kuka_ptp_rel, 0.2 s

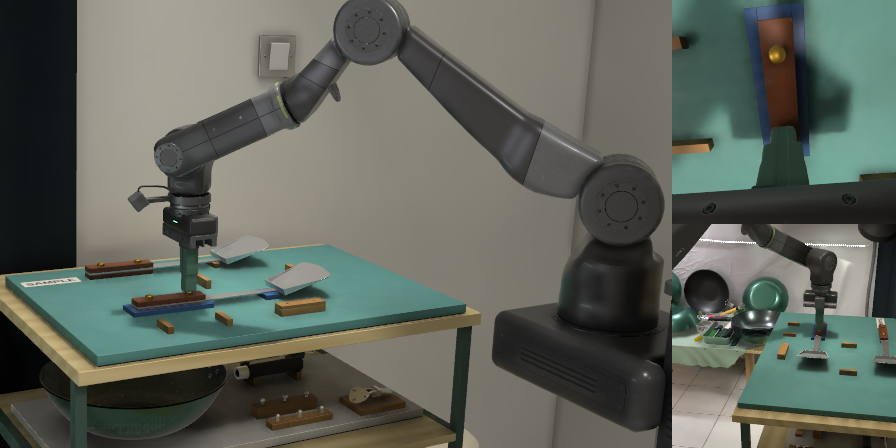R joints -46 66 51 0 64 -44, 570 435 57, -1 -1 -100, 100 0 -1, 0. Torso joints 491. Base. Camera -1046 1203 565, 82 -53 -22, -53 -84 5

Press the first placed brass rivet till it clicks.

PTP_REL {A1 0.02, A2 -0.42, A3 0.08, A4 0.01, A5 0.32, A6 -0.03}
GRIP(0.4)
